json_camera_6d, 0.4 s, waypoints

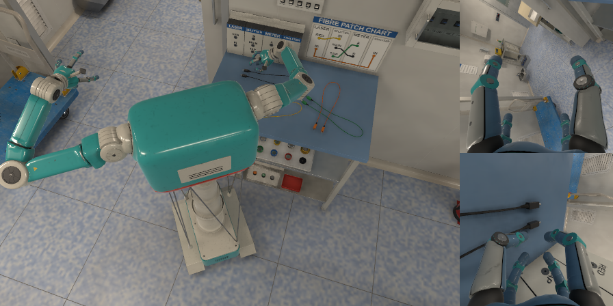R 133 -484 1778, -65 16 74, -25 -97 -1, 38, tips 0 -26 123, 25 0 123, 0 25 123, -25 0 123. L -582 -320 1261, 11 -53 84, 91 38 12, 126, tips 0 73 123, 73 0 123, 0 -73 123, -73 0 123. Base. Camera 1364, -1 -49 -87
{"right": {"position": [0.133, -0.484, 1.778], "rotation": [-0.714, 0.195, -0.672, -0.250, -0.968, -0.015], "gripper": 0.038, "thumb": [0.000, -0.026, 0.123], "index": [0.025, 0.000, 0.123], "middle": [0.000, 0.025, 0.123], "ring": [-0.025, 0.000, 0.123]}, "left": {"position": [-0.582, -0.320, 1.261], "rotation": [0.389, -0.754, -0.529, 0.915, 0.385, 0.125], "gripper": 0.126, "thumb": [0.000, 0.073, 0.123], "index": [0.073, 0.000, 0.123], "middle": [0.000, -0.073, 0.123], "ring": [-0.073, 0.000, 0.123]}, "base": [0.000, 0.000, 0.000]}

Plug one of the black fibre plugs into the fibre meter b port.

{"right": {"position": [0.099, -0.467, 1.795], "rotation": [-0.726, 0.180, -0.664, -0.231, -0.973, -0.011], "gripper": 0.038, "thumb": [0.000, -0.026, 0.123], "index": [0.026, 0.000, 0.123], "middle": [0.000, 0.026, 0.123], "ring": [-0.026, 0.000, 0.123]}, "left": {"position": [-0.582, -0.320, 1.261], "rotation": [0.389, -0.754, -0.530, 0.915, 0.385, 0.125], "gripper": 0.126, "thumb": [0.000, 0.073, 0.123], "index": [0.073, 0.000, 0.123], "middle": [0.000, -0.073, 0.123], "ring": [-0.073, 0.000, 0.123]}, "base": [0.000, 0.000, 0.000]}
